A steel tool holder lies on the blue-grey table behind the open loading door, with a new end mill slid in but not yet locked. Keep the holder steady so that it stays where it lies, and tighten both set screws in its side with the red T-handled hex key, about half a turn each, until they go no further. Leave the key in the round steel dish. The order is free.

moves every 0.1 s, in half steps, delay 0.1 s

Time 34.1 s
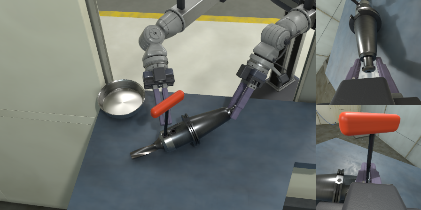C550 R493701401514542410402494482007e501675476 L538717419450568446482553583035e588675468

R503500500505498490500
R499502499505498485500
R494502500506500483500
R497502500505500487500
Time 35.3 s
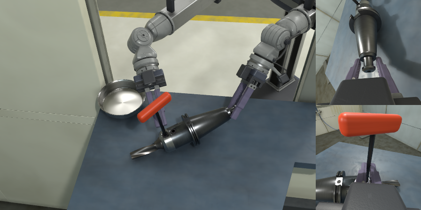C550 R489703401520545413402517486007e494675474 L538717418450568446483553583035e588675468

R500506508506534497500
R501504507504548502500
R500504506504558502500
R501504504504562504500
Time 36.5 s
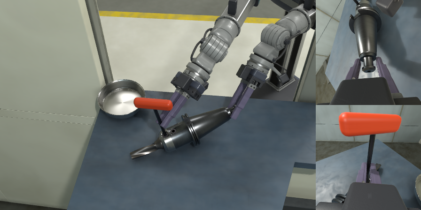C550 R488704402434546441436506576007e541675462 L538717418450568446483553583035e588675468

R499500501504536502510
hold
hold
R499498501499502499500
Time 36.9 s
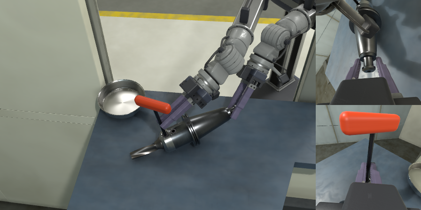C550 R489704402425546453449503586017e545675455 L538717418450568446483553583035e588675468

hold
hold
R500498500499496499500
R500496500499486499500
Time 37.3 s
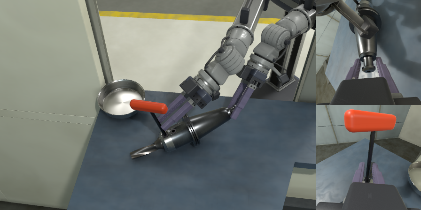C550 R488704402425546453449504586017e545675455 L538717418450568446483553583035e588675468

R497494500496476498500
R497494500494468497500
R499494499493462496500
R499492499493460496500
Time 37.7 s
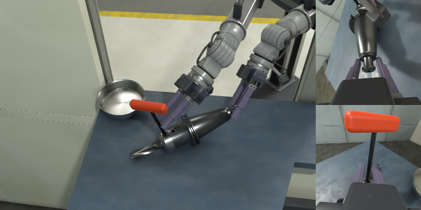C550 R488704402434546440435507576017e541675461 L538717418450568446483553583035e588675468

R497490500494458497500
R499492499494458497500
R499492499494458497500
R500492497496458496500
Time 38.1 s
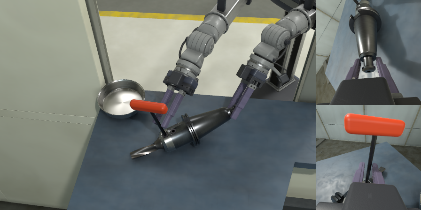C550 R488703401458544421415512552017e528675472 L538717419450568446483553583035e588675468

R500492497496458496500
R500490497496456496500
R502490496496456496500
R503490497496456496500
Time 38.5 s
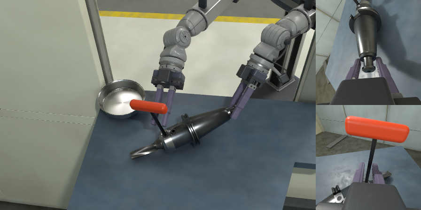C550 R488701400484542411404516525017e513675476 L538717419450568446483553583035e588675468

R503490497497460497500
R501492499497466497500
R501494499499474499483
hold
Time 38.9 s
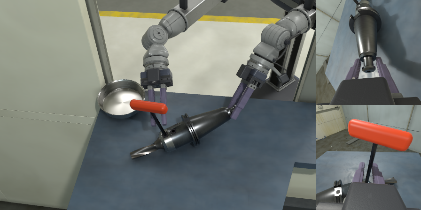C550 R488700400506541409402518501017e501675476 L538717419450568446483553583035e588675468

R501496501500494500500
hold
hold
hold
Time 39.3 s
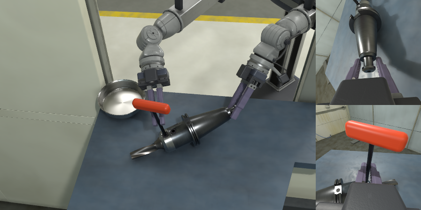C550 R488700399509540409402518499008e500675475 L538717419450568446483553583035e588675468

R499498501500506500500
R500498503501518501500
R500498503501532504500
R500500503501546504500
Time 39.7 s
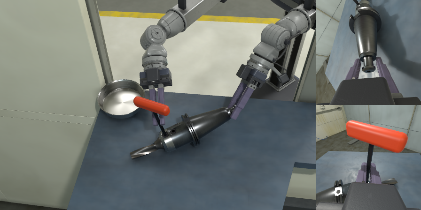C550 R488700400498541409402517510007e506675476 L538717419450568446483553583035e588675468

R497500503501550504500
R499500501501544504500
R497498500500532503523
hold
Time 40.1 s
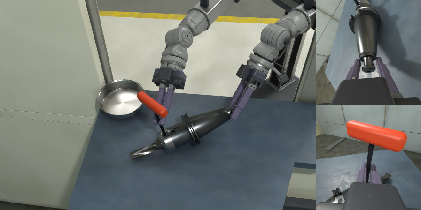C550 R488700400472541413408514537007e518675475 L538717419450568446483553583035e588675468

R500498500500506500500
hold
hold
R500496500
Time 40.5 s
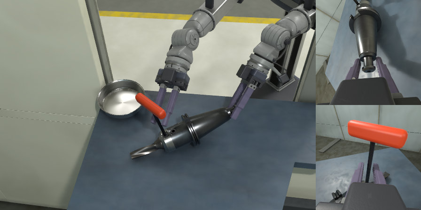C550 R488700400468541415410514541030e522675474 L538717419450568446483553583035e588675468

hold
hold
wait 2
R500498503500490500540
R500496503499478499540
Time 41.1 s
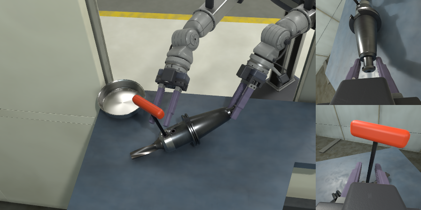C550 R488700400468541414410514541030e522675475 L538717419450568446483553583035e588675468

R499496501499468496540
R499494501499462496540
R499494501499458496535
R500492503497458497500
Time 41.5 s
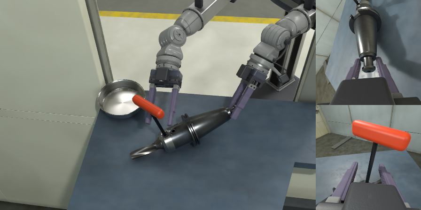C550 R488700400489540409403516519057e509675477 L538717419450568446483553583035e588675468

R500492503497458497500
R500494503499456499500
R499494501500456497500
R499494501500456497500
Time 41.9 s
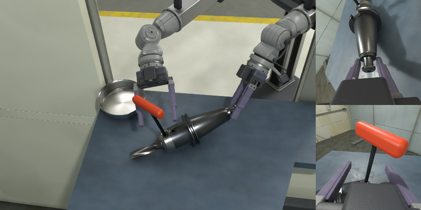C550 R488699400516539409402518490079e493675475 L538717419450568446483553583035e588675468

R501492501499456499500
R501492501497456500500
R503488500496456498500
R503480497493456496500
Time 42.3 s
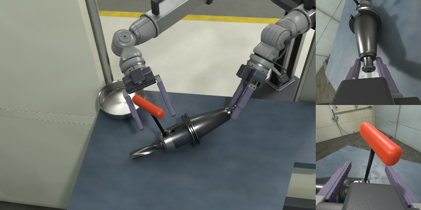C550 R488698400543537418410518461079e477675468 L538717419450568446483553583035e588675468

R502464490486462491500
R502450485481470488500
R505444479479484487500
R505444479479496487460
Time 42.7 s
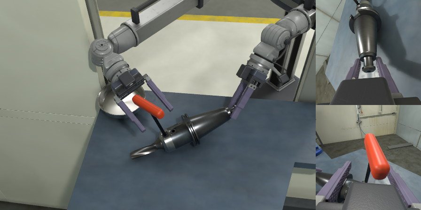C550 R488691398564526427423518439079e466675460 L538717419450568446483553583035e589675468

R508452482483500488460
R506464489489502491460
R503478494495502494500
R500490500499502496500
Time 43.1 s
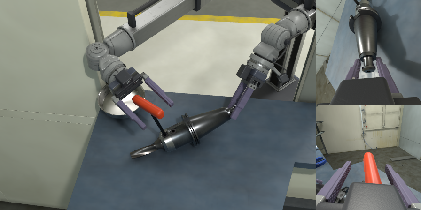C550 R489683394565513425424517437074e467675459 L538717419450568446483553583035e588675468

R494498500507500493460
R489502497513500488460
R485504495516506488460
R485504495513514491460
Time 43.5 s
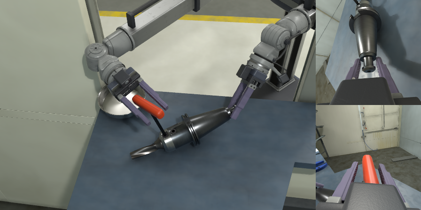C550 R488683393566513426425525439038e465675458 L538717419450568446483553583035e588675468

R482502495510522490466
R479502492510530490500
R476502492510536490500
R478502491509538492500
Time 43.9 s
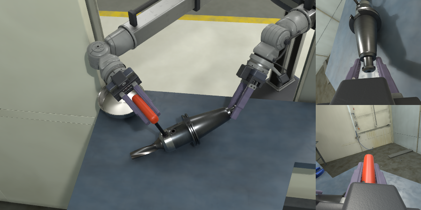C550 R485684392555515418419534452022e469675462 L538717419450568446483553583035e588675468

R479502489506540492500
R482500489503542494500
R481500488502546496500
R481500488502546496500
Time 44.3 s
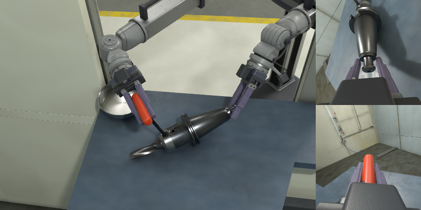C550 R482685392539517410413538469022e475675466 L538717418450568446483553583035e588675468

R478500488502544496500
R476500489502540496500
R476500492500536497500
R476500492500534497500
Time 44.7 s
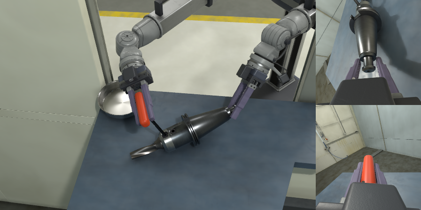C550 R481685391518517403408539490023e487675470 L538717418449567446483553583035e588675468

R476500492500530497500
R476500492500526497500
hold
hold
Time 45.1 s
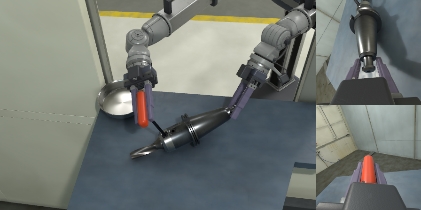C550 R480685391508518402408538500023e492675471 L538717418449567446483553583035e588675468

hold
R493494496497510508500
R506488500492504518533
R517486503492494521500
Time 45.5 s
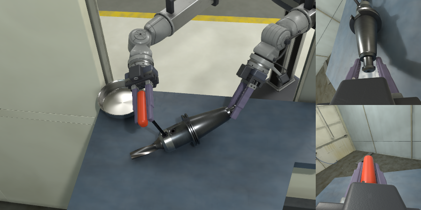C550 R481685391506517402406534500022e494675472 L538717418450567446483553583035e588675468

R521486505492486518500
R518490508494482517500
R514494509498480515500
R511504509502478511500
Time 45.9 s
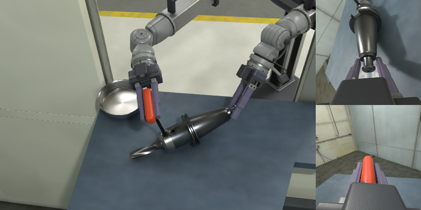C550 R484683392513513402403523491030e494675472 L538717418450567446482553583035e588675469

R508512512507476504500
R506526519514472503500
R508540526521468505500
R509554530527474508500
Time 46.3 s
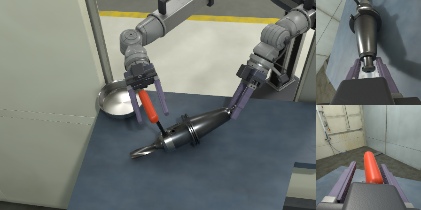C550 R486688395530520407405519473055e484675471 L538717418450568446482553583035e588675469

R509558530528484509465
R512554524525492509500
R512544516522494509460
R511532506517496506460
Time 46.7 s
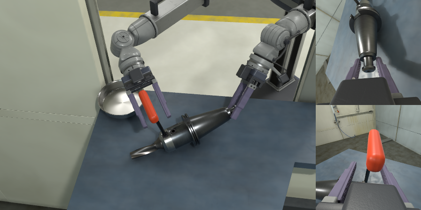C550 R488699400538538416408519467047e482675470 L538717418450568446482553583035e588675469

R508522503513498505460
R504510502507500502467
hold
R500498503
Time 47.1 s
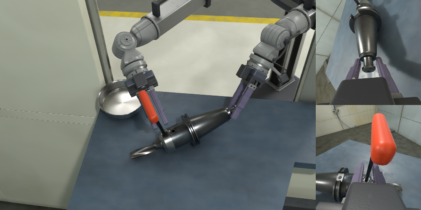C550 R489703400538544419408519467011e483675469 L538717418450568446482553583035e588675469

hold
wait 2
R500492503497500500500
R501488504496500498500
R498480507493502498500
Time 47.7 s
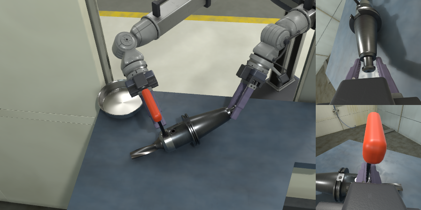C550 R489702400538544419408519467007e483675470 L538717418450568446482553583035e588675469

R498476507490502498500
R503476509489502502500
R510480510488502505500
R517484512488502511500
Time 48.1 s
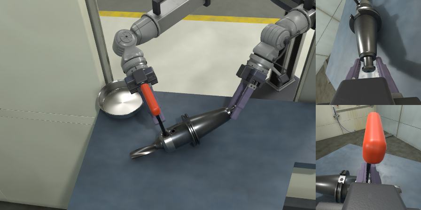C550 R489699401537538415407517467007e485675473 L538717418450568446482553583035e588675469

R522486512487500515500
R527490511489500518500
R527492511491502519500
R522496509494502517500
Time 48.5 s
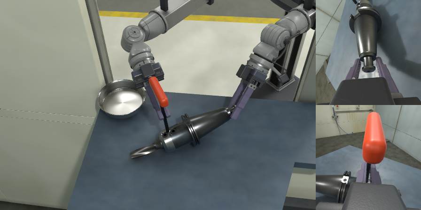C550 R494697403533535412406504466007e492675477 L538717418450568446482553583035e588675469

R518500508497500514500
R513500505500500508500
R510500505500500506500
hold
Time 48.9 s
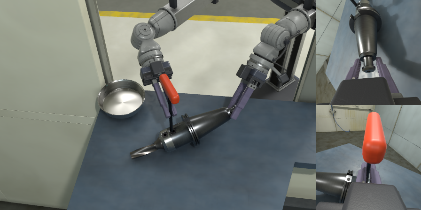C550 R497697404530535411406496467007e496675478 L538717418450568446482553583035e588675469

hold
hold
R501500501501502501500
R503504500504502502500
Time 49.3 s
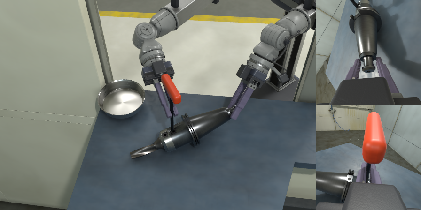C550 R497698404529536411406495467007e497675478 L538717418450568446482553583035e588675469

R503506500504502502500
R503504500504500502500
R504502502
R507498504
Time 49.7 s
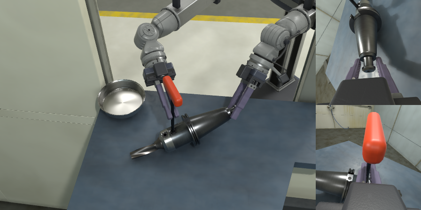C550 R498699404528538412406494468007e498675478 L538717418450568446482553583035e588675468

R508498506
R507498504
R506498503501500499500
R506498503502500496500
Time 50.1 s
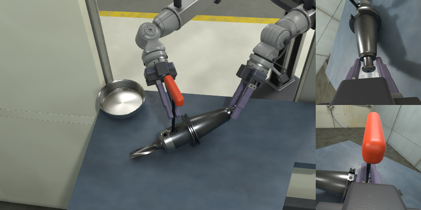C550 R499699405527538412405494468007e499675478 L538717418450568446482553583035e588675468

R504498502503500494500
R501500501505498490500
R499502499506498486500
R494502497509498483500
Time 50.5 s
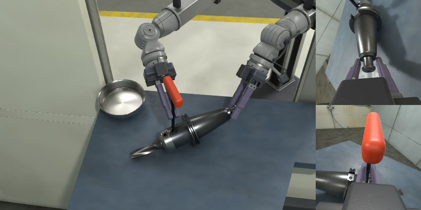C550 R498699404529539413405499468007e497675478 L538717418450568446482553583035e588675468

R496500498508500488500
R500500500
R503498500501500499500
hold
hold
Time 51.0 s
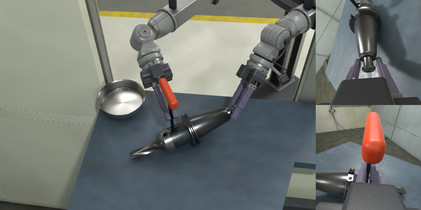C550 R497700404531540414405505468007e495675476 L538717418450568446482553583035e588675468

R496502496507498490500
R489506491512500483500
R490508490513504482500
R495504494509512486500
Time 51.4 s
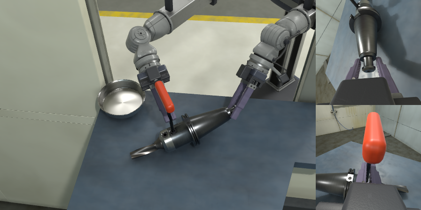C550 R496701403534542416406514468007e492675475 L538717418450568446482553583035e588675468

R499500496504524493500
R500498497501538499500
R499498496500552503500
R497500497500562503500
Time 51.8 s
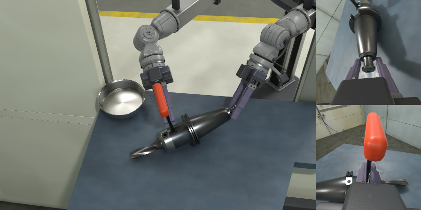C550 R495702402515543411402518493007e502675477 L538717418450568446482553583035e588675468

R496500498501566504500
R496500501501564504500
R496498501503556506500
R497498500503548506500
